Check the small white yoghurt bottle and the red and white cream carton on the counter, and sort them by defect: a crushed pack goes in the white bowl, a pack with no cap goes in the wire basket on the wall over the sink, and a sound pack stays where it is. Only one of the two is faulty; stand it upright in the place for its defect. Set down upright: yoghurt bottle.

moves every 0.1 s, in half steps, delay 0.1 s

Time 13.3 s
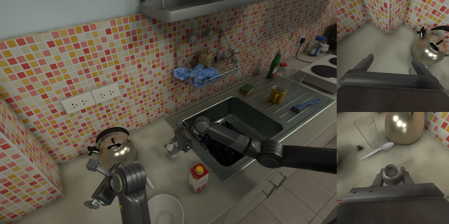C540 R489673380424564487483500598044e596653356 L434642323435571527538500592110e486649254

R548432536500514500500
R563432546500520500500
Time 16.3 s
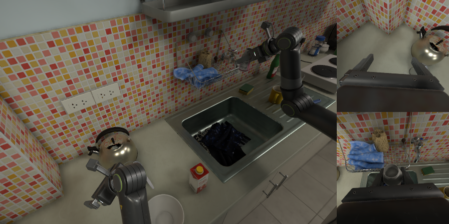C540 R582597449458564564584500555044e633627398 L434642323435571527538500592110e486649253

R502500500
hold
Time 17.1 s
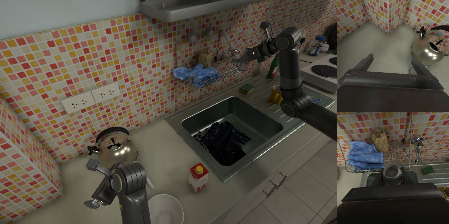C540 R580597452459565564584500554044e632625397 L434642322435571527538500592110e486649253

R460502565
R456504574
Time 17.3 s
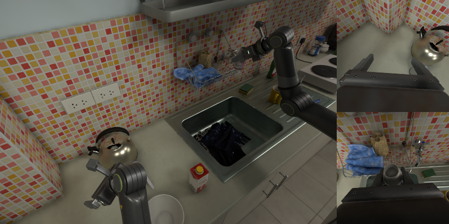C540 R576598458459565564584500554044e630621397 L434642323435571527538500592110e486649253

R456510574
R467530558
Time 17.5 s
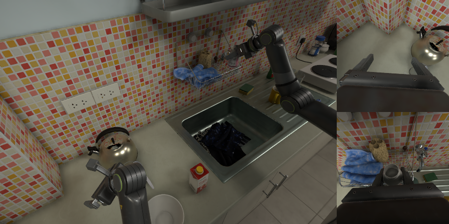C540 R571599467459565564584500554044e627614395 L434642323435571527538500592110e486649253

R478550538
R493556520
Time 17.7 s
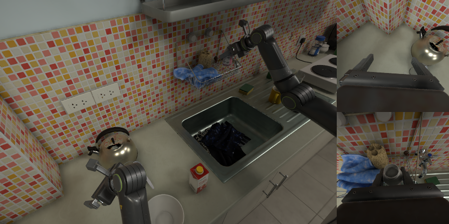C540 R566605474459565564584500554044e626615395 L434642323435571527538500592110e486649253

R501550504500500502500
R503536497
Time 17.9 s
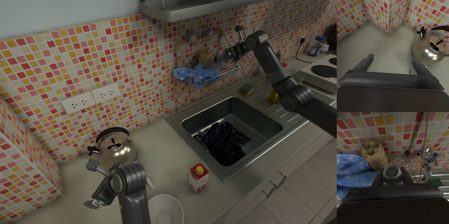C540 R566609475459565564584500554044e627620395 L434642323435571527538500592110e486649253

R503522497
R503510497
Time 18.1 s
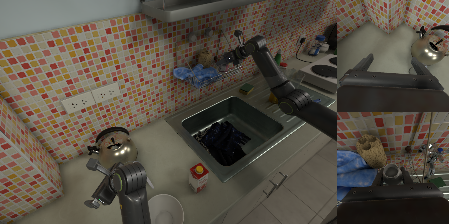C540 R566613475458564564584500554044e627623395 L434642323435571527538500592110e486649253

hold
hold
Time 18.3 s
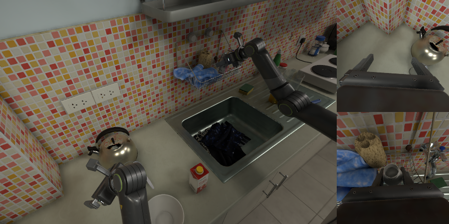C540 R566613475458564564584500554044e627623395 L434642323435571527538500592110e486649253

hold
R504502499500500500521
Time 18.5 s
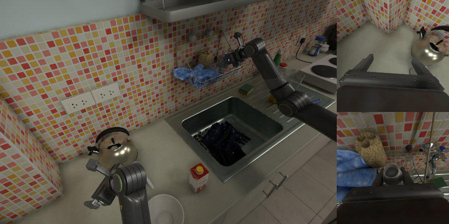C540 R566614475458564564584500554044e627623395 L434642322435571527538500592110e486649253

hold
hold
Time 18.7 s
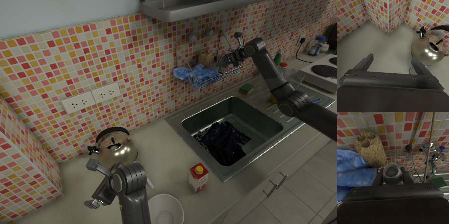C540 R566614475458564564584500554044e627623395 L434642322435571527538500592110e486649253

hold
hold
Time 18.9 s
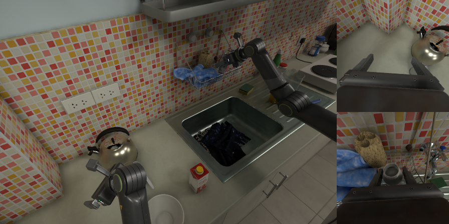C540 R566614475458564564584500554065e627623395 L434642323435571527538500592110e486649253

hold
R508492490
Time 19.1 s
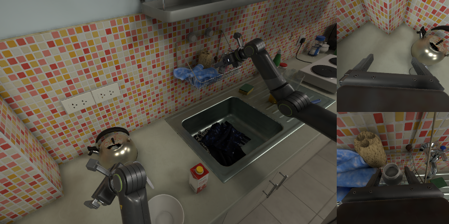C540 R566614475458564564584500554065e627623395 L434642323435571527538500592110e486649253

R516484480
R525472467
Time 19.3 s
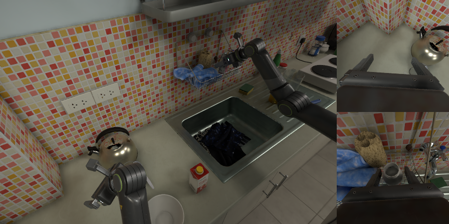C540 R567613474458564564584500554065e627624396 L434642323435571527538500592110e486649253

R534462455
R540460445
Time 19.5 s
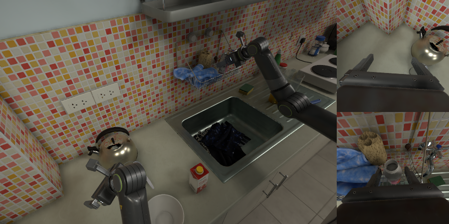C540 R569610470458564564584500554065e629626396 L434642323435571527538500592110e486649253

R544462438
R546466435
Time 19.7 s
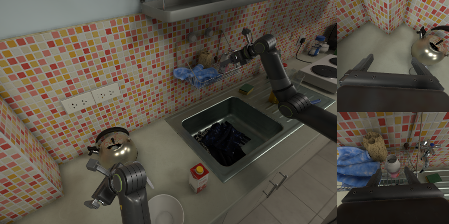C540 R574605463458564564584500554065e631628397 L434642323435571527538500592110e486649253

R544474438
R541482447
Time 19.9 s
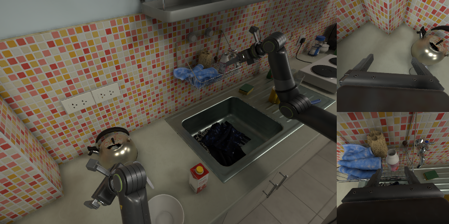C540 R578602456458564565584500554065e632629398 L434642323435571527538500592110e486649253

R534486455
R523492470
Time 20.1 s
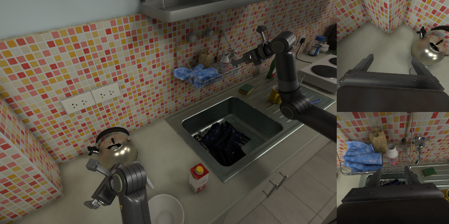C540 R582600450458564564584500554065e634630398 L434642323435571527538500592110e486649253

R511496487
hold
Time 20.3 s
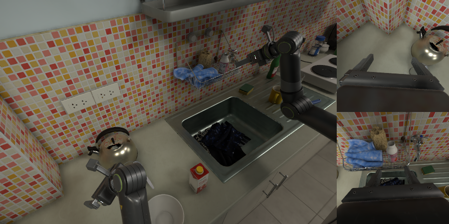C540 R584599448458564564584500554065e634630398 L434642323435571527538500592110e486649253

hold
hold
